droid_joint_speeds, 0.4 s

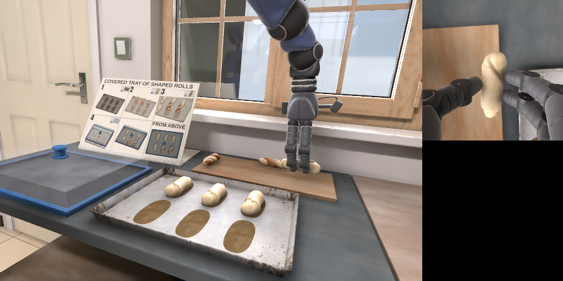R joints -28 127 -59 75 -3 43 -27, 336 -1127 88, -5 -9 -99, -68 73 -3, 28, tips 0 -26 176, 15 25 178, -15 24 177. Torso joints 606. Base. Camera -160 -711 281, 92 -31 -24, -31 -95 5

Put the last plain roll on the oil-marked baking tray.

[0.54, 0.23, -0.12, 0.79, -0.19, -0.68, 0.74, 0.92, 0.000, 0.000, 0.000, 0.000, -0.003, -0.002, 0.000, 0.000, 0.000, -0.001, 0.000, 0.000, 0.000]
